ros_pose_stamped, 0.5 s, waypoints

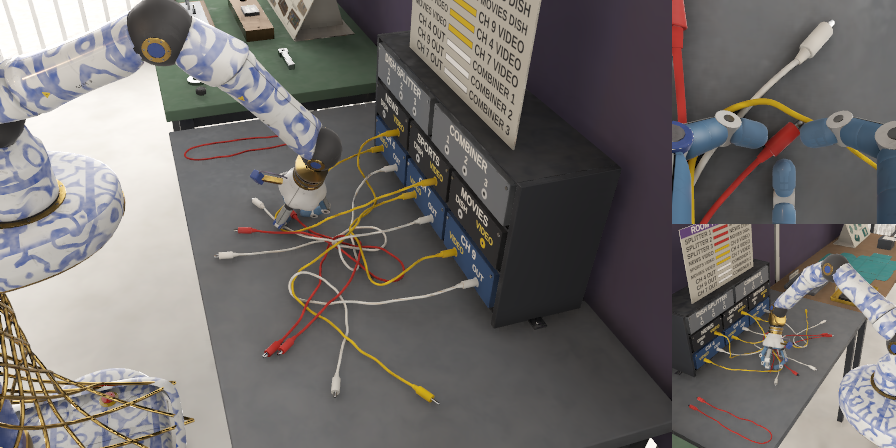R 548 2 829, -12 50 -86, 76 60 25, 28, tips 0 -22 132, 19 11 133, -19 11 133. Base. Camera 318 -1071 1628, 23 76 -60, 96 -29 -1
pose: {position: {x: 0.5482, y: 0.0022, z: 0.8289}, orientation: {x: -0.391, y: -0.881, z: -0.213, w: 0.160}}
gripper: {position: 0.0280}
thumb: {thumb_x: 0.0000, thumb_y: -0.0219, thumb_z: 0.1325}
index: {index_x: 0.0190, index_y: 0.0109, index_z: 0.1329}
middle: {middle_x: -0.0192, middle_y: 0.0112, middle_z: 0.1329}
base: {forward: 0.0000, left: 0.0000, turn_left: 0.000}

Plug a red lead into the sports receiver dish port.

pose: {position: {x: 0.5480, y: 0.0034, z: 0.8234}, orientation: {x: -0.391, y: -0.881, z: -0.213, w: 0.158}}
gripper: {position: 0.0163}
thumb: {thumb_x: 0.0000, thumb_y: -0.0153, thumb_z: 0.1328}
index: {index_x: 0.0140, index_y: 0.0079, index_z: 0.1329}
middle: {middle_x: -0.0149, middle_y: 0.0083, middle_z: 0.1327}
base: {forward: 0.0001, left: 0.0000, turn_left: 0.000}
